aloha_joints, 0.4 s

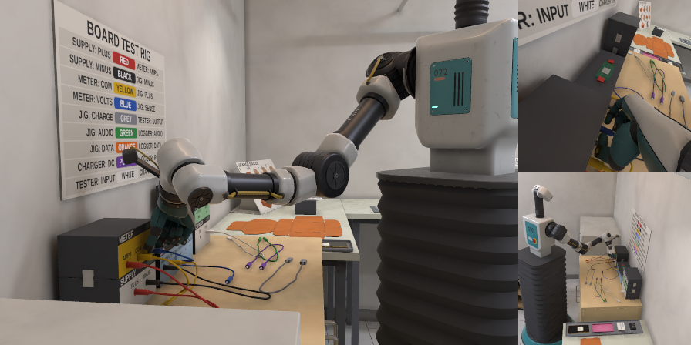R joints 43 0 53 -35 -103 138, 566 -353 967, 35 -18 -92, -70 -70 -13, 8, tips 17 31 106, 18 63 108, 6 44 68, -10 42 60, -22 40 54. Torso joints 449. Base. Camera 928 462 1198, -61 -79 -8, -79 62 -1
[0.754, 0.002, 0.918, -0.618, -1.792, 2.411, 0.08, 0.017, 0.031, 0.106, 0.018, 0.063, 0.108, 0.006, 0.044, 0.068, -0.010, 0.042, 0.060, -0.022, 0.040, 0.054, 0.449, 0.000, 0.000, 0.000]

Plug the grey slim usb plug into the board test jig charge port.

[0.689, -0.032, 1.101, -0.666, -1.897, 2.346, 0.07, 0.017, 0.032, 0.106, 0.018, 0.063, 0.108, 0.006, 0.044, 0.074, -0.010, 0.040, 0.065, -0.021, 0.039, 0.059, 0.449, 0.000, 0.000, 0.000]
